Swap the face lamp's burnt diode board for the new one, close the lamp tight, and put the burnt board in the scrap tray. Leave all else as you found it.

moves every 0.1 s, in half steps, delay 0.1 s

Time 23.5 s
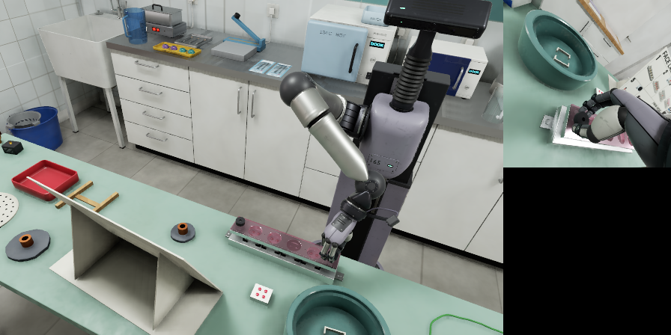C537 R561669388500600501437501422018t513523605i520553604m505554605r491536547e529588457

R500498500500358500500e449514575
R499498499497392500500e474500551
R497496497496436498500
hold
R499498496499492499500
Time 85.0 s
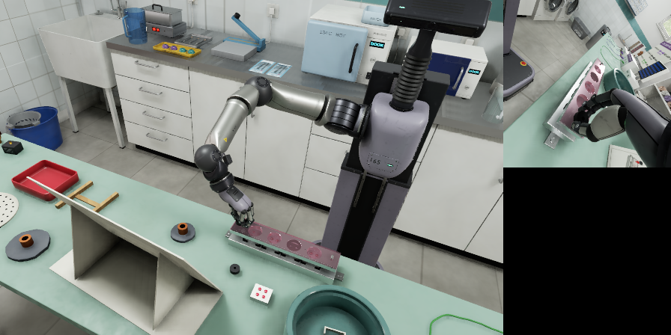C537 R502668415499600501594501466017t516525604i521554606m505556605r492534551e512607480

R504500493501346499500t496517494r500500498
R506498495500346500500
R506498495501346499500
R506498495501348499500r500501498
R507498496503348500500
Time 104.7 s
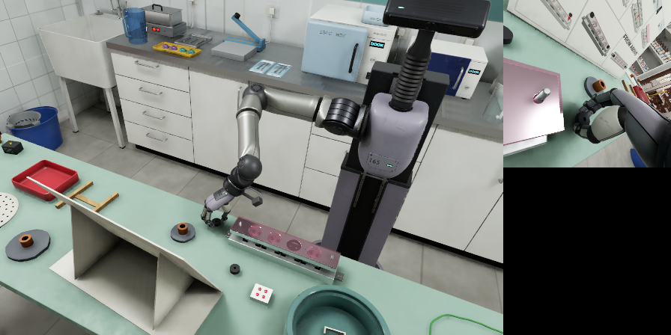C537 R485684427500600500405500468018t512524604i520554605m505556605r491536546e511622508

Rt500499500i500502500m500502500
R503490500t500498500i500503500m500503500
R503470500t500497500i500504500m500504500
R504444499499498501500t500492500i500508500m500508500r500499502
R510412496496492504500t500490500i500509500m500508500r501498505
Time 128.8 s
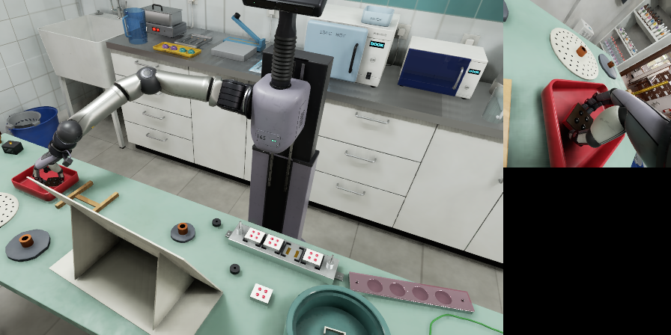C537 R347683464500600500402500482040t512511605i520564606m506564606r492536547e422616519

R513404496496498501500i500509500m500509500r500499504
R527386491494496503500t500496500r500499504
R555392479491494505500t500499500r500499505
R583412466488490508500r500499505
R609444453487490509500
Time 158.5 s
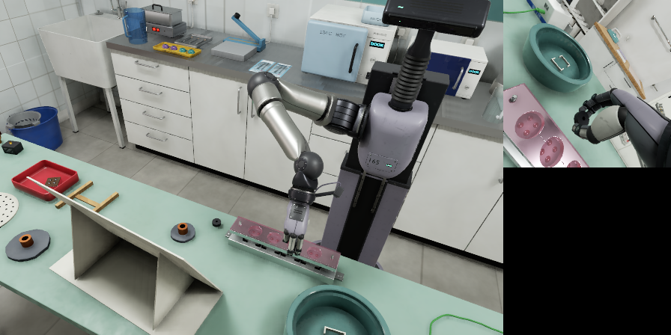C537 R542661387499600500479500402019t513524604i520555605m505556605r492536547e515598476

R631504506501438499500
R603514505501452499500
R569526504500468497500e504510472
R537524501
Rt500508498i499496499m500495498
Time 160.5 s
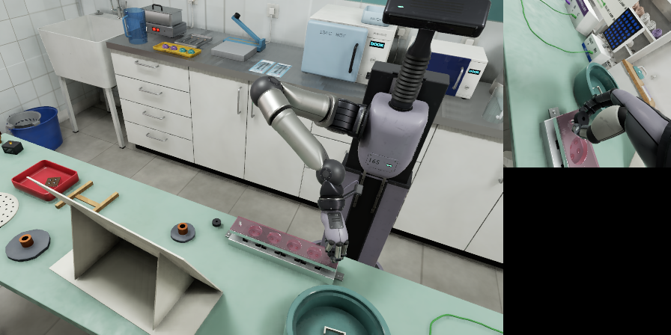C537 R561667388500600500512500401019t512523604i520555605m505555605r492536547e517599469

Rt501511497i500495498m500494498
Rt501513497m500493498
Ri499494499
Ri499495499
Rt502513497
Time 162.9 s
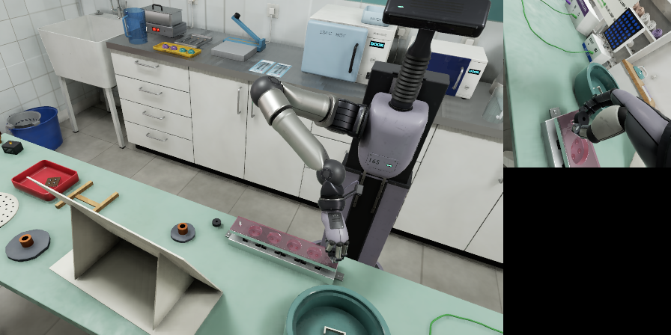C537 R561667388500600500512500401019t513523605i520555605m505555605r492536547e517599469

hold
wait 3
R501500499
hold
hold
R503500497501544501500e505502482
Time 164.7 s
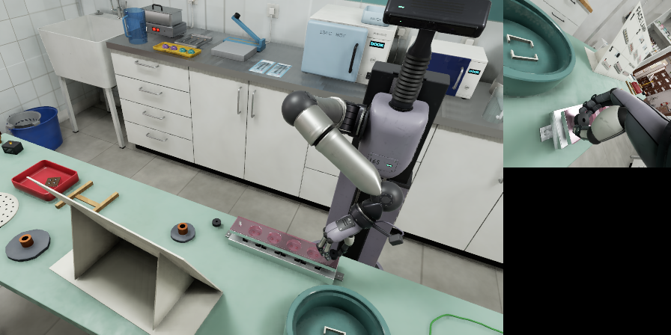C537 R561668388500600500400500504019t511522604i520553605m505555605r492536547e538597439

R500500500503644500500e571500453
R501498499500646500500
R501498499500646500500
R500498500499646499500
R500498500499644499500
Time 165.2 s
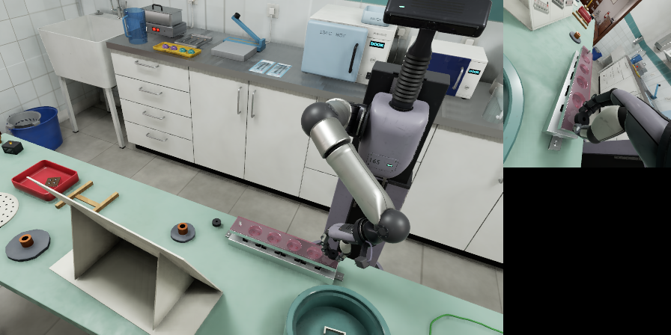C537 R561668388500600500448500586019t512524604i520554605m506556605r492536547e548600432

R500500500499644499500i499495498m499492497
R500500500500644500500
R500498500500646500500
R503498500500646500500e429518541
R503498500499646499500e409526558
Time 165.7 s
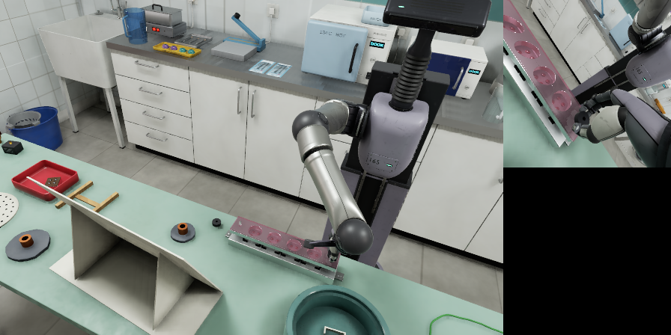C537 R561668388499600500542500591018t513524604i520555605m505556605r492536547e540604434

R503498500499646499500e397530577
R501498499499646499500t501510497i499495499m500493498e399524591
R501498499499646499500t501512497i499494499
R503498497499646499500m500492498
R503498497499646499500
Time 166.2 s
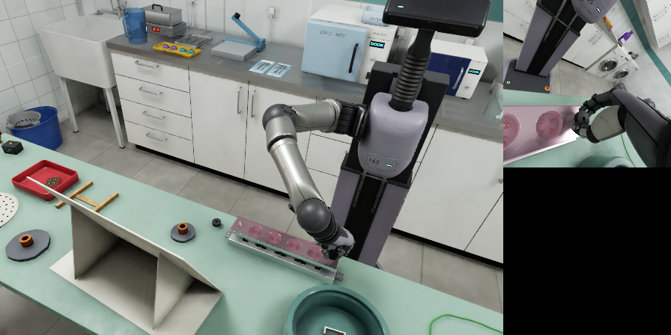C537 R561668388498600501599502515019t514524604i520555605m505556605r492536547e522607451

R503498497497646497500m500492497
R502498496497646497500
R504498496497644497500
R504498496497636497500e578352523
R502498496497600497500t499513496m500494498
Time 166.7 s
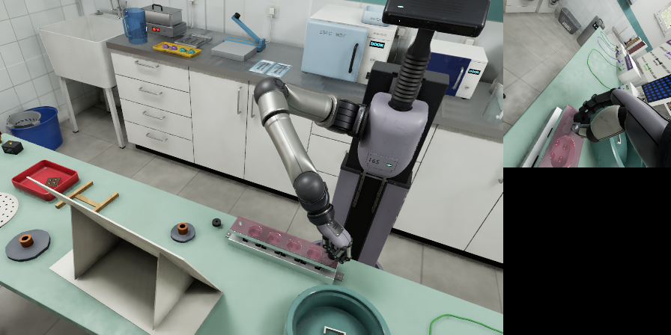C537 R562668388500600501561501421018t514522605i520553605m505554604r492536547e522592465

hold
R497498497t500516495i500498499
hold
R497498497
hold
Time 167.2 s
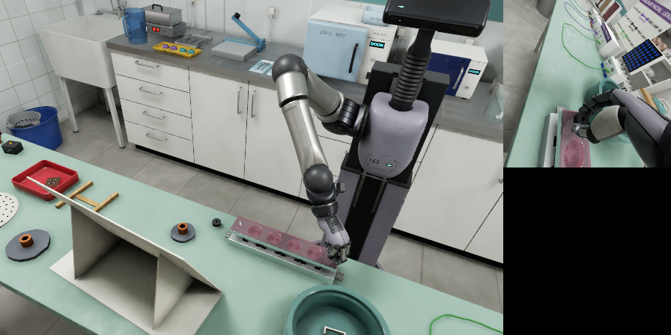C537 R561668388501600500546500411019t513523604i520554605m505555605r492536547e530581464

R499498496500498503500t500507499i499498500m500497499
R499496496499492501500t500499500i500499500m500499500
R500496494500464503500t500498500i500501500m500501500
R500496494501422501500t500498500i500503500m500503500
R499498496501384501500t499497500i500504500m500504500
R494498497500360500500t499497500i500505500m500505500r500499502
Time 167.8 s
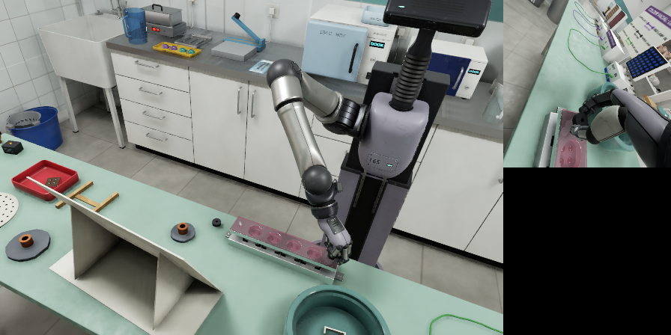C537 R562668388499600501566501425025t515518605i520556605m505557605r492536547e521594465

R496498498500350497500t497498499i500504500m500504500r500499504
R501498501502346496500t499499500i500503500r500498505
R504498502502346496500r500499505
R506498500500346497500i500501500r500499504
R506498500500346497500r500500503
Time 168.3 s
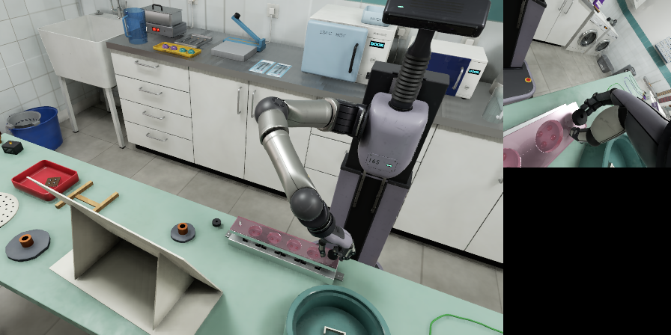C537 R561668387499600500599501516032t513516605i520561605m505562605r492534553e524609448

R507498502501346499500
R506498503503346500500
R506498503501348501500
R504498502501348501500e578470455
R503498503500348503500e578438469
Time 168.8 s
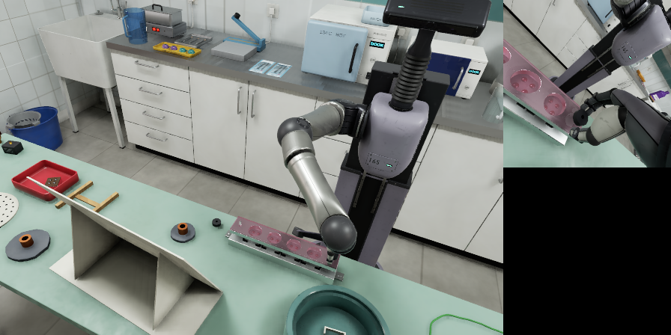C537 R561668388501600500535500594032t513516605i520561605m505562605r492534555e539611433

R503496503500346503500e574416486
R501496504500346503500e557416502
R498496504501348501500
R497498503501348501500
R499498501501348501500
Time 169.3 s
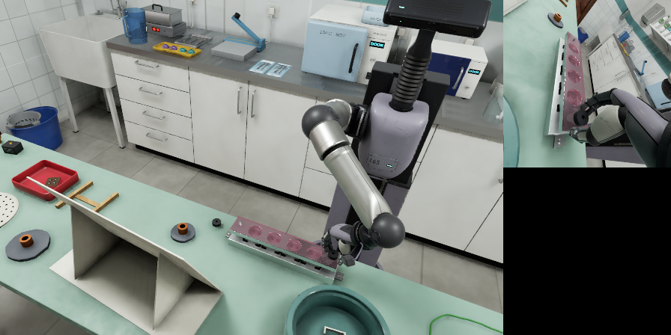C537 R561668388500600500429500570032t513516605i520561605m505562605r492534555e548596433

R501498501501348501500
R501496501500348500500
R501496501500348500500
R501498501500348500500
R501498501500348500500
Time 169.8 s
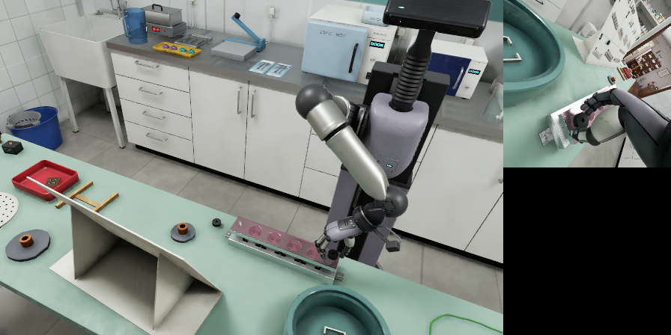C537 R561668388500600500401500484032t513516605i520561605m505562605r492534555e540588444

R503498500500348500500
R503498500500346500500
R504498502500348500500
R503500503500354500500
R503498500499374501500e464504561
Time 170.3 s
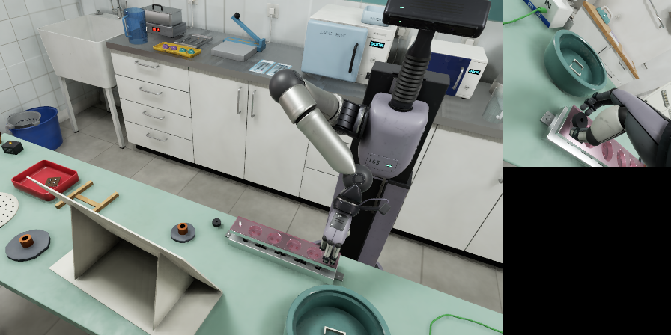C537 R561668388500600501465501406032t513516605i520562605m505562605r492534555e524590463

R501498499497416500500
hold
hold
hold
R500498500
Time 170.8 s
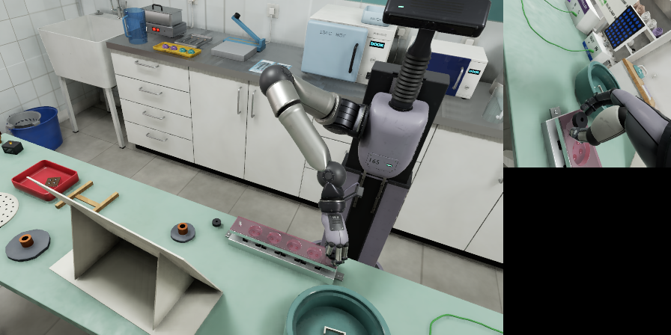C537 R561668388500600500511500401032t513516605i520562605m505562605r492534555e522590467

hold
Rt500504500i500498500m500498500
R501498499500504500500t500512500i500490500m500489500
R501498499500510500500t500504499i499499500m500498500
R503500500499516501500t500510497i499496499m500496498r500500499
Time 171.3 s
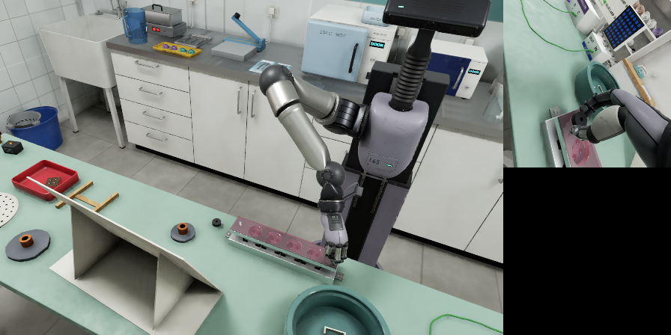C537 R561668388500600500509500400022t513521605i520556605m505555605r492534555e522590467

R504500499499520501500t501516495i499495498m500496497r500500497
R506500497500550500500t502519494i499493498m499493497
R504498496500586500500t502519494i499493498m499494498
R506498495500622500500t503519494i499493498m500494498r500500498
R504498493499640501500r500500498
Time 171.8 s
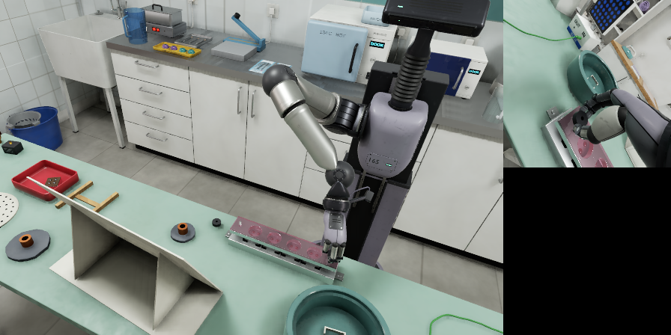C537 R561668388500600501470501405018t511523604i519555604m505554604r492534552e526587461

R503498494499650501500t505519494r500500498
R503498494499652501500r500500498
R502498496499654501500r500500498
R502498496500652503500
R500500494500652503500
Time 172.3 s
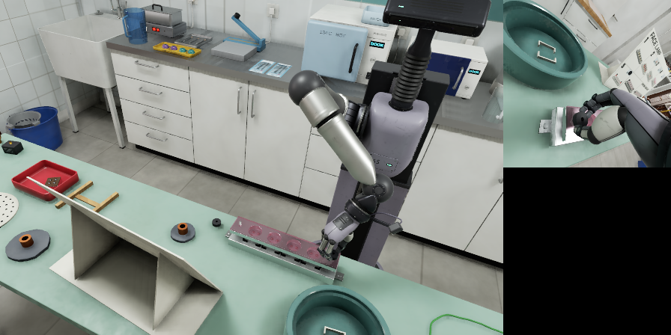C537 R561668388501600500403501476018t510523604i519554604m505554604r492534549e543586444

R500500494500652503500t507520494r500501499
R500500494500654503500
R499500496501654501500
R499500496500652500500t508519494m499493498r500501499
R497500497500652500500
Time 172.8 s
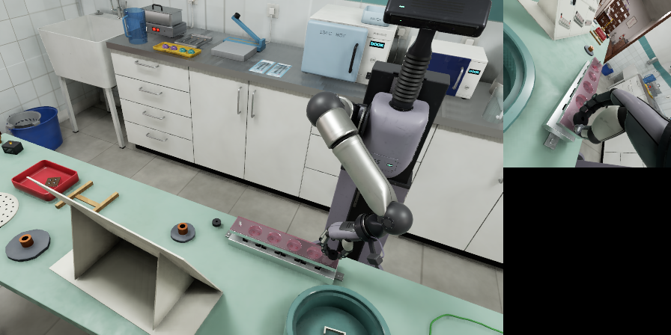C537 R561668388500600500430500571018t510524604i519555604m505555604r492535548e550594433

R499500499500652500500
R497500500501654501500
R497500500501654501500t507517494i499491498m500492497r500501500
R497500500500654500500e438520527
R499500501500652500500e412528546
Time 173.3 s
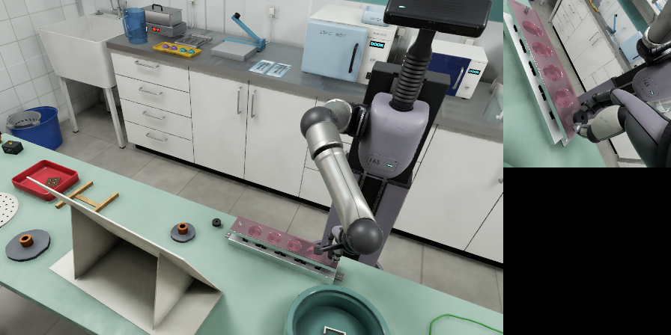C537 R561668388499600500526501597018t513525604i520557605m504555604r492536547e545601432

R497500503501652499500e389540568
R497500503501654499500e378548586
R498500504501654499500t502517494i499490497
R500500503500654500500
R500500503499654499500
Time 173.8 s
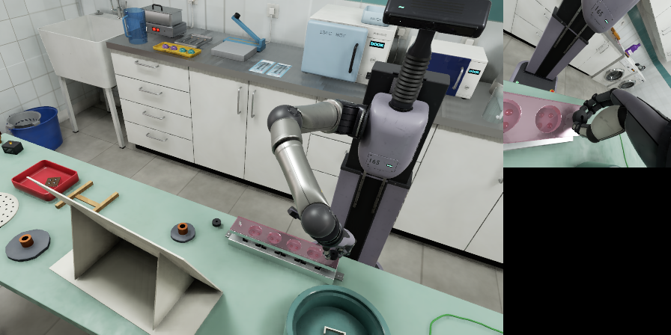C537 R561668388498600500596501527018t514525604i520556605m504554604r492537547e525606448

R501500501499654499500
R503500500497654497500
R506500500499654496500
R508500500499650496500
R506498500497618497500t502517494m500495498
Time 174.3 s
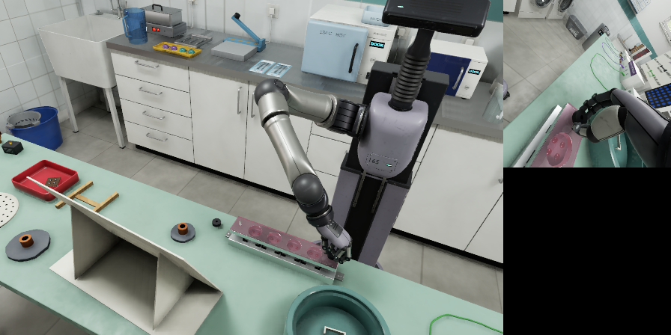C537 R561668388499600501572502430018t514524604i520555604m504553604r492537547e522592464

R503498500497574497500
hold
hold
hold
hold
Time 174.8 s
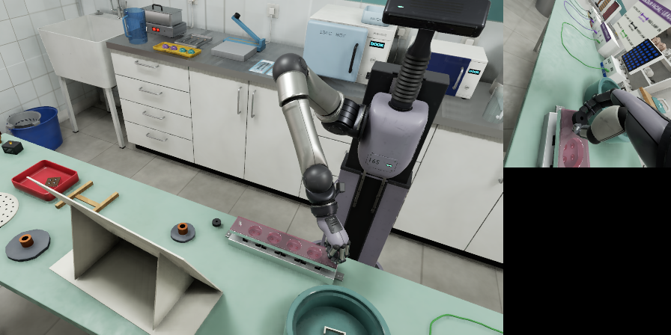C537 R561668388500600500546500411018t512523604i520555604m504553604r492537547e530580464

R503500497500494500500t502513497i499495499m500497499
R503500497500482500500t500503500i500499500m500499500
R504500496501442501500t500499500i500501500m500501500e436582505
R503500497501402501500t500498500i500503500m500503500
R500500497500368500500t500498499i500504500m500504500
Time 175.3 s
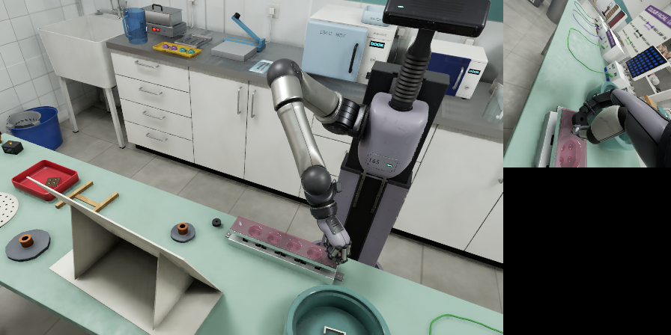C537 R562668388499600501565501424023t513520605i520556605m504554604r492537547e523590465

R496500498499354499500t500498499m500504500
R499498499500348497500m500503500
R503498500500346497500t500498500i500501500m500503500r500499502
R506498500500346497500i500501500r500498503
R506498500500346497500r500499503
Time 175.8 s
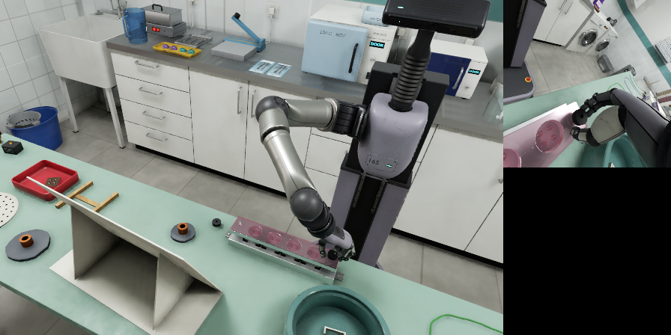C537 R561668387499600500599501516030t513517604i520560605m504559604r492535549e523608450

R504498502501346499500
R506498503501346499500r500500501
R506498503503348500500
R504498504501348501500
R503498503501348501500e574462462
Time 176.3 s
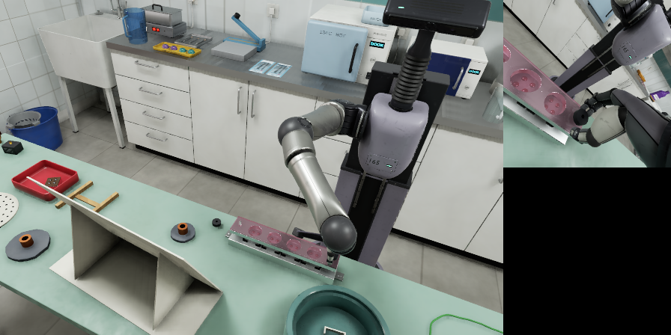C537 R561669387501600499535500594031t513517604i520560605m504560604r492535551e538611434

R503496503500346503500i500501500m501501501r500499502e573430479
R501496501500346503500m501502501r500499503e567414493
R500496503500348503500e549414509
R498498504501348501500r500500502
R498498504501348501500r500500502
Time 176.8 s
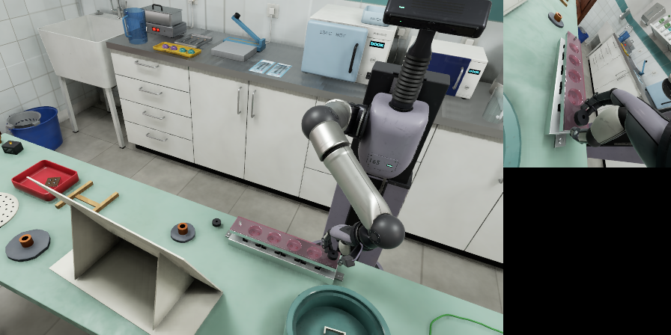C537 R562668388500600499437501577032t513517604i520561605m505561605r492534554e549597432

R498498504501348501500
R500498503501348501500i500501501
R501498501501348501500
R501498501500348500500
R501498501500348500500
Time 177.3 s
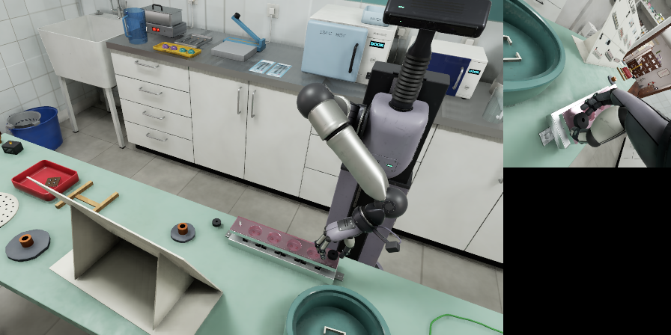C537 R561668388500600500401500484033t513517604i520562606m505561605r492534555e542588442

R501498501500348500500
R503498500500348500500
R503498500500348500500
R503498500500352500500
R504498502500358500500e452510575
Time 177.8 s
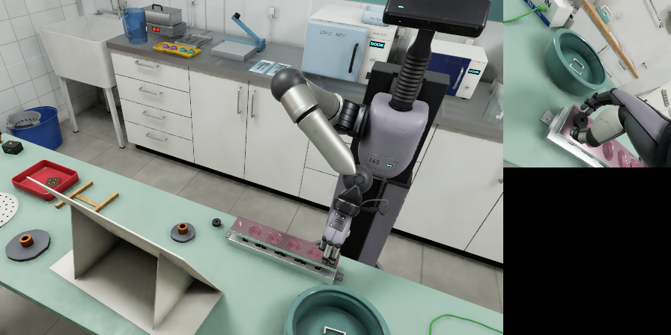C537 R561669388500600501464501407033t513517604i520562606m505562605r492534555e526588460

R501496499497394500500e477498549
R502496496496436498500
hold
R501498499
hold
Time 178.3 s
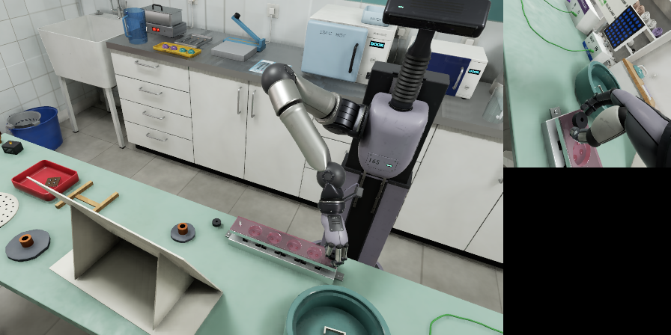C537 R561668388500600500511500401033t513517604i520562606m505562605r492534555e523588467

hold
hold
R501498499500506500500t500506501i500492500m500494501
R501498499499512501500t500511501i500488500m500489501
R503498500499518501500t500511500i500493499
R506500500501526501500t500499499i500494499
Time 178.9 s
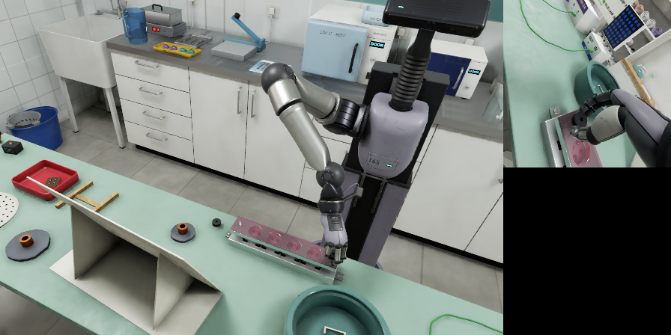C537 R561668388500600500508500400021t513520605i520555606m505554606r492534555e523588466

R504502499501560501500t501508497i499495498m500497497
R504502499503598500500t502515496i499492498m500494496r500500497
R504500499500630500500t503518495m499494496
R504498499499644501500t503519495i499492498m499493497
R503498497497650503500t504521494i498491497m499491497r500500498
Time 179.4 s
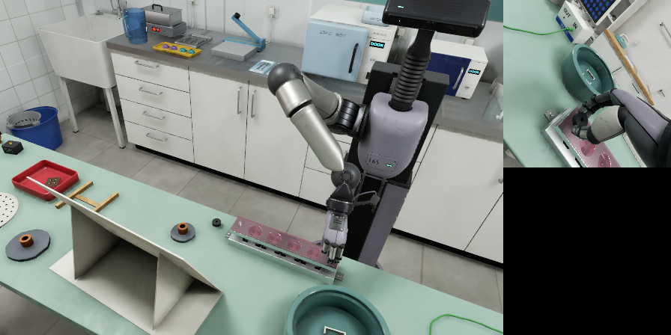C537 R561668388501600501455501410019t511522604i520553605m505554605r492534553e532584456

R503498497497652503500i498490497r500500498
R503498497499652501500r500500498
R503498497499652501500t506522493i498491497m500491496r500500498
R503498497501652501500
R503498497501652501500r500501498
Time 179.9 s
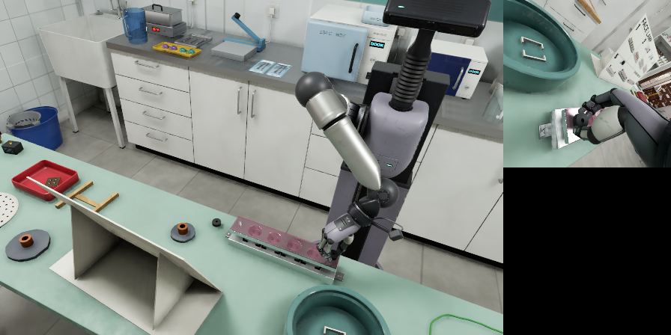C537 R561668388500600500400500493018t510522604i520552605m504553605r492534550e547586440

R503498497500652500500
R503498497500652500500
R501498499500652500500t507520494r500501499
R500500497500652500500
R500500497500652500500
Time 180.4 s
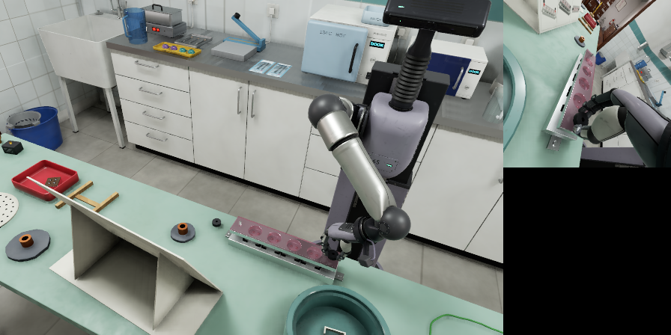C537 R561668388500600500443500582018t511523604i520553606m504555605r492535548e551596432

R500498497500652500500i498488496m501489495r500501499
R500498497499652499500
R499500499499652499500e421530533
R499500499499654499500e395538554
R499500499499654499500e377550573
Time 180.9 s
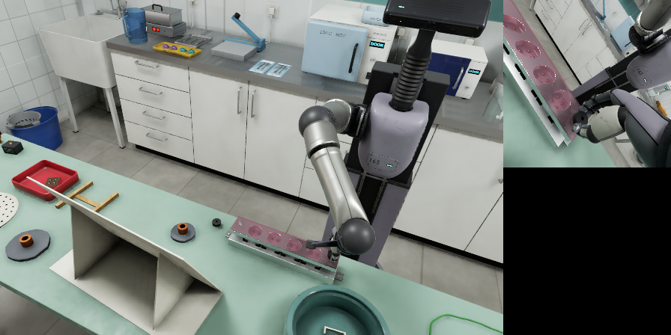C537 R561668388499600500541501591018t513523604i521554606m505554605r492537547e540603435

R499498499499654499500
R499498499499654499500
R499498499499654499500
R499498499497654497500
R499498499497654497500
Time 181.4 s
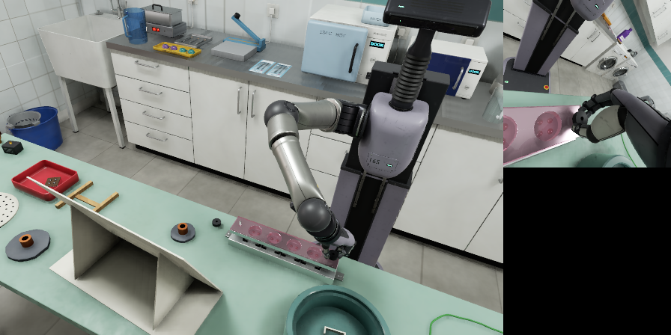C537 R561668388498600500599502511018t514523604i521554606m505554605r492537547e522603453

R501498499497654497500
R503498497497652497500
R504498499497644497500
R501496499497606497500t501519494m499491497
R500496500497562497500
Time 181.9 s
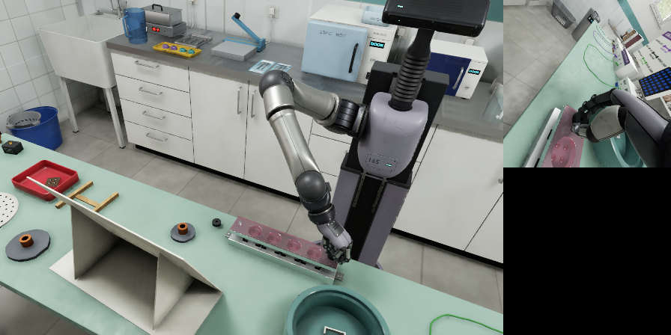C537 R562669388499600501561502421018t514522605i520552605m505553605r492537547e528583464

hold
Rt502521493
R499498499t502518494i498491497m501493497
Rt502515496i498492498m501495498
R501498499499498501500t501507498i499496499m500497499
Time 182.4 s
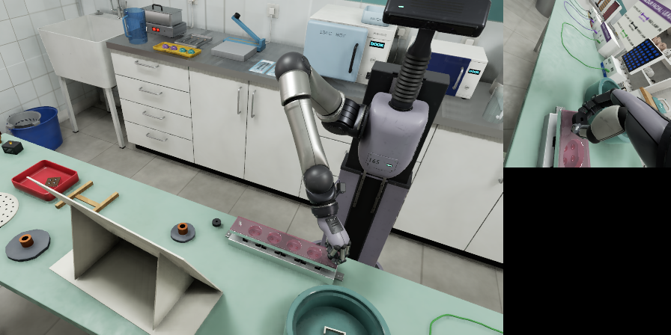C537 R561668388500600500546500411018t513522605i520553605m505553605r492537547e532579464

R500498497499492501500t499500500i500499500m499499500
R503498497501464501500t499499500i500501500m499501500
R502500496501422501500t500498500i500502500m500503500e422602504
R499500499501384501500t500497500i500504500m500504500
R496500498499360499500t499496500i500508500m500507500r500499502
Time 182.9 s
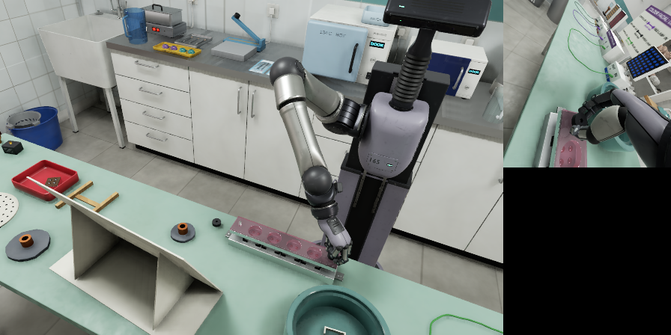C537 R562668388499600501566501424024t514518605i520555606m504556605r492537547e523591464

R497498500500350497500r500499504e477618437
R501498501500346497500t499499500m501504500r500499504
R504498502500346497500t499501500r500499505
R504498502500346497500r500499504
R504498502501348499500r500499504
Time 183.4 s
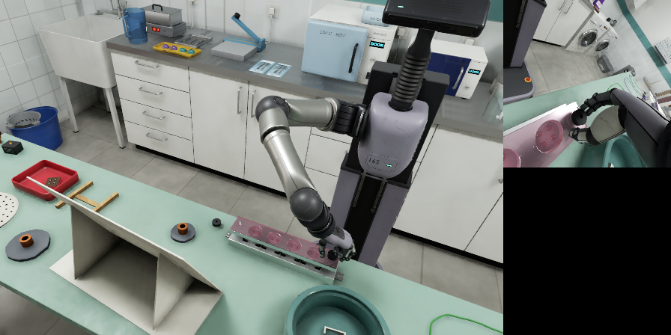C537 R561668387499600500599501516034t513516605i520562606m505562605r492535552e524608448

R506498503503348500500
R506498503501348501500
R506498503501346501500e581494438
R504498502501346501500
R504496502500346503500e575448469
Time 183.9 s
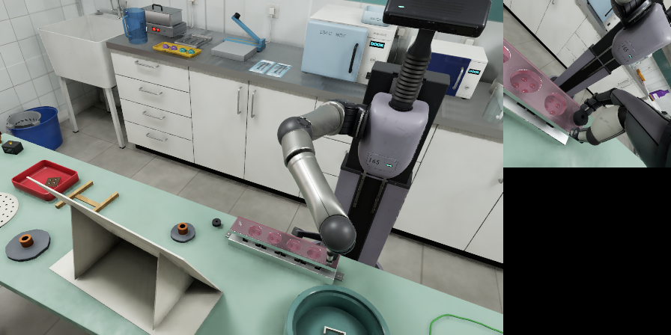C537 R561669387501600499535501593033t513516605i520562606m505562605r492534555e539610433

R504496502500346503500e571424486
R501496504500348503500e561410501
R498496504503348503500
R498498504503348503500
R498498504501346501500
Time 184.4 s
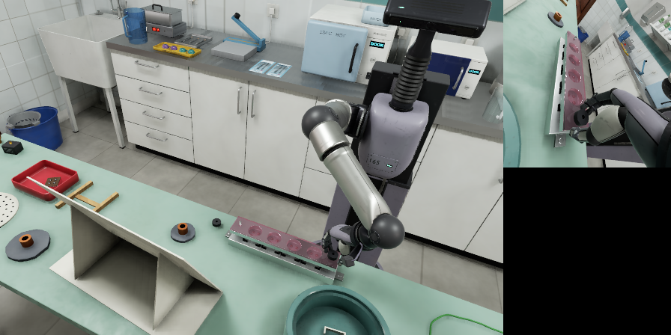C537 R562668388500600500437500577033t513516605i520562606m505562605r492534555e549596433

R500498503500348500500
R501496501500348500500
R501498501500348500500
R501498501501348501500
R501498501501348501500
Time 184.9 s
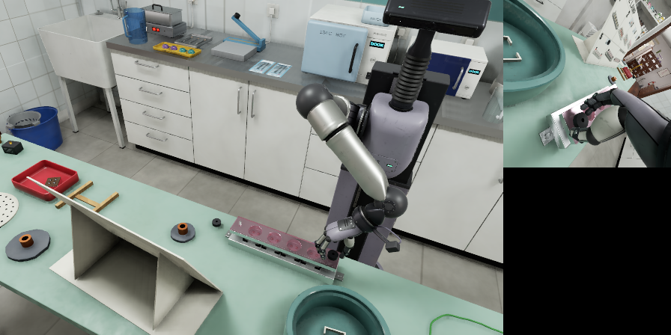C537 R561668388500600500401500484033t513516605i520562606m505562605r492534555e540588444

R503498500500348500500
R503498500500348500500
R503498500500350500500
R503498500500354500500
R503498500499372499500e465504562
